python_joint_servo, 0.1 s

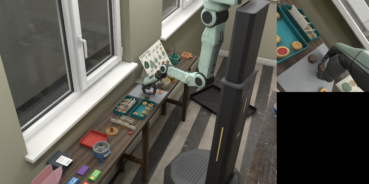R joints 14 -3 87 20 -50 -49, 538 -53 27, 7 -16 -99, 92 40 0, 24, tips 19 26 148, 19 86 150, 8 52 90, -13 48 80. Torso joints 717. Camera -584 1530 1321, 51 -66 -55, -79 -61 -1
arm.servo_j([0.243, -0.059, 1.520, 0.344, -0.872, -0.854])
arm.gripper.move(0.024)
arm.move_thumb(0.019, 0.026, 0.148)
arm.move_index(0.019, 0.086, 0.150)
arm.move_middle(0.008, 0.052, 0.090)
arm.move_ring(-0.013, 0.048, 0.080)
torso.move(0.717)

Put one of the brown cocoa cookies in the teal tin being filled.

arm.gripper.move(0.020)
arm.move_thumb(0.019, 0.030, 0.148)
arm.move_index(0.019, 0.082, 0.150)
arm.move_ring(-0.013, 0.049, 0.080)
